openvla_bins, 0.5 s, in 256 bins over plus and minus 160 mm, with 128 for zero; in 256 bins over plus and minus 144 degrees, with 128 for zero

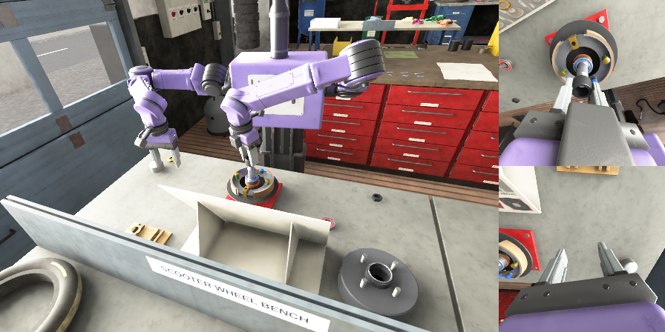R -280 -11 895, 6 81 59, -99 -2 13, 59. L 2 -25 885, 18 73 65, -62 -43 66, 36. Base. Camera 672, -7 -81 -59

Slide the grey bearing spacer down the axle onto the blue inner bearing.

128 128 128 128 128 128 160 131 157 149 128 128 128 71 128 128 128
